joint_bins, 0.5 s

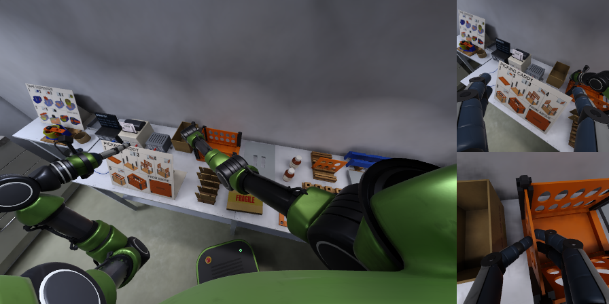R joints -24 46 37 -7 -39 136, 787 8 137, 41 -41 -81, -54 -83 15, 0, tips 0 -8 144, 12 9 146, -12 8 146. L joints 36 15 140 71 -108 86, 524 334 466, 84 0 -54, 0 -100 0, 126, tips 0 75 145, 12 -74 147, -12 -74 147. Torso joints 753. Base. Camera 105 -16 899, 57 -14 -81, -24 -97 0

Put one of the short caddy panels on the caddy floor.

128 128 128 128 128 128 58 128 115 129 128 139 128 128 140 128 128 128 128 128 128 128 255 128 128 128 128 128 128 128 128 128 128 128 128 128
